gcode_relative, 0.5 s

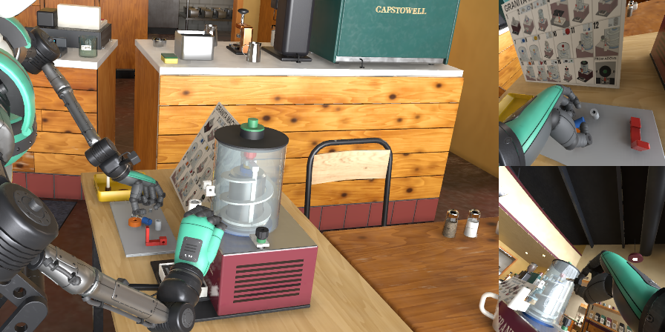R 414 -230 273, 55 82 -14, 8 11 99, 2, tips 15 36 124, 16 60 125, 7 45 62, -10 43 56, -22 42 51. L 406 277 48, 18 -29 -94, -83 -55 1, 18, tips 16 -23 106, 17 -69 107, 7 -43 74, -10 -40 66, -21 -39 60. Base. Camera 117 -1238 790, 32 88 -36, 95 -32 8

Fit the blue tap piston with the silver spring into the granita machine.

T1 G91 G1 X0.0 Y0.0 Z0.0 A0.0 B0.0 C0.0 S0.0
T2 G91 G1 X0.4 Y-0.3 Z-10.2 A0.0 B0.0 C0.0 S17.2
T2 M100 (index) -0.3 -3.3 1.0
T2 M100 (middle) 0.0 0.0 2.1
T2 M100 (ring) -1.0 0.0 1.0
T2 M100 (little) -0.2 0.0 1.2
